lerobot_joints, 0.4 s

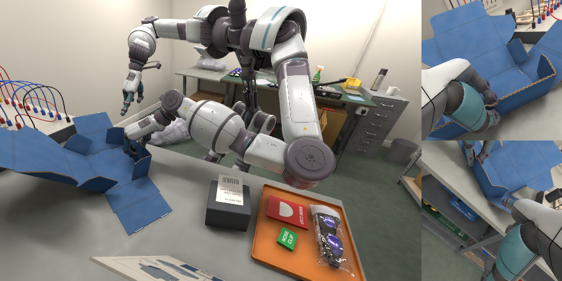R joints 110 83 -104 141 56 -57 30, 467 -284 108, -7 -18 -98, 81 57 -17, 70, tips 24 26 134, 38 180 116, 8 54 93. L joints 67 43 -69 129 18 -74 80, 592 11 49, 9 -27 -96, -99 5 -11, 0, tips 22 -45 153, 32 -63 152, 6 -64 154. Torso joints 472. Base. Camera 800 645 491, -59 -62 -51, -76 65 9
{"right_j1.pos": 109.8, "right_j2.pos": 82.9, "right_j3.pos": -104.4, "right_j4.pos": 141.2, "right_j5.pos": 56.2, "right_j6.pos": -56.9, "right_j7.pos": 29.5, "right_grip.pos": 59, "right_thumb_x.pos": 23.7, "right_thumb_y.pos": 26.4, "right_thumb_z.pos": 133.7, "right_index_x.pos": 37.6, "right_index_y.pos": 180.2, "right_index_z.pos": 116.3, "right_middle_x.pos": 8.4, "right_middle_y.pos": 54.2, "right_middle_z.pos": 93.1, "left_j1.pos": 67.5, "left_j2.pos": 43.5, "left_j3.pos": -69.4, "left_j4.pos": 128.8, "left_j5.pos": 18.0, "left_j6.pos": -73.8, "left_j7.pos": 80.5, "left_grip.pos": 0, "left_thumb_x.pos": 22.0, "left_thumb_y.pos": -45.4, "left_thumb_z.pos": 152.7, "left_index_x.pos": 31.9, "left_index_y.pos": -62.6, "left_index_z.pos": 152.5, "left_middle_x.pos": 6.0, "left_middle_y.pos": -63.6, "left_middle_z.pos": 153.6, "t1.pos": 471.6, "forward.pos": 0.0, "left.pos": 0.0, "turn_left.pos": 0.0}

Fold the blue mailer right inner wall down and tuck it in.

{"right_j1.pos": 109.8, "right_j2.pos": 82.9, "right_j3.pos": -104.4, "right_j4.pos": 141.1, "right_j5.pos": 56.4, "right_j6.pos": -56.9, "right_j7.pos": 29.4, "right_grip.pos": 59, "right_thumb_x.pos": 23.8, "right_thumb_y.pos": 26.5, "right_thumb_z.pos": 133.6, "right_index_x.pos": 37.6, "right_index_y.pos": 181.4, "right_index_z.pos": 115.1, "right_middle_x.pos": 8.4, "right_middle_y.pos": 54.2, "right_middle_z.pos": 93.2, "left_j1.pos": 67.6, "left_j2.pos": 43.4, "left_j3.pos": -69.4, "left_j4.pos": 128.6, "left_j5.pos": 18.3, "left_j6.pos": -73.6, "left_j7.pos": 80.3, "left_grip.pos": 0, "left_thumb_x.pos": 25.0, "left_thumb_y.pos": -73.4, "left_thumb_z.pos": 141.7, "left_index_x.pos": 28.6, "left_index_y.pos": -47.0, "left_index_z.pos": 144.6, "left_middle_x.pos": 6.7, "left_middle_y.pos": -58.0, "left_middle_z.pos": 150.4, "t1.pos": 471.6, "forward.pos": 6.8, "left.pos": 54.1, "turn_left.pos": -5.5}
